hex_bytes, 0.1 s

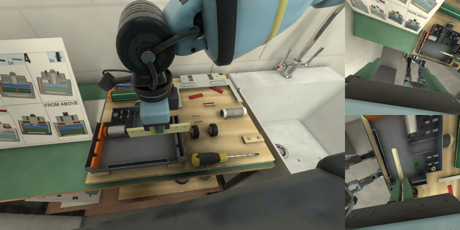R -34 286 186, 0 100 0, -11 0 99, 6. L -320 101 94, 0 100 0, 98 0 21, 110. Base. Head -12 52. Camera 412, 0 79 62, 100 0 0

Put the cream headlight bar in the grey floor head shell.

8D775882F800800800FFF800800800800800800000800800800800800
